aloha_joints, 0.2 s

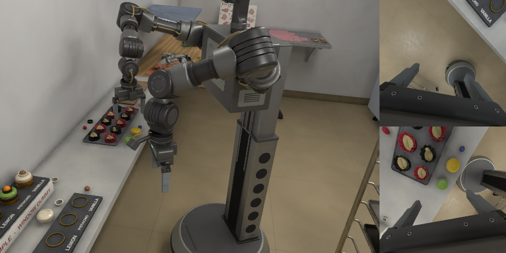R joints 106 10 -111 105 -68 10 80, 481 -78 1003, 0 0 -100, -97 -24 0, 110. L joints -46 132 28 109 -57 18 140, 474 442 1045, 0 0 -100, 0 -100 0, 110. Torso joints 787. Base. Camera 673 1217 1644, -30 -83 -47, -95 31 6
[-0.797, 2.299, 0.496, 1.901, -1.002, 0.322, 2.452, 1.00, 1.850, 0.179, -1.938, 1.839, -1.193, 0.182, 1.401, 1.00, 0.787, 0.000, 0.000, 0.000]

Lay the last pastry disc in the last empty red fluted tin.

done
